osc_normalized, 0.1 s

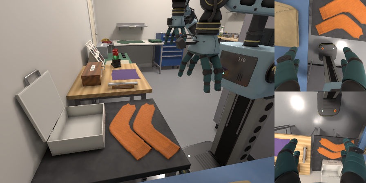R 374 -171 1159, 0 0 -100, 0 100 0, 112, tips 19 -66 131, 19 66 131, -19 66 131, -19 -66 131. L 492 179 1103, 0 0 -100, 0 -100 0, 112, tips 19 66 131, 19 -66 131, -19 -66 131, -19 66 131. Base. Camera 796 519 1267, -26 -85 -45, -96 29 0

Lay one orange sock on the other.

[0.000, 0.000, 0.000, 0.000, 0.000, 0.000, -1.00, 0.000, 0.000, 0.000, 0.000, 0.000, 0.000, 0.000, 0.000, 0.000, 0.000, 0.000, 0.000, 0.000, 0.000, 0.000, 0.000, 0.000, 0.000, -1.00, 0.000, 0.000, 0.000, 0.000, 0.000, 0.000, 0.000, 0.000, 0.000, 0.000, 0.000, 0.000, 0.160, 0.048, -0.024]
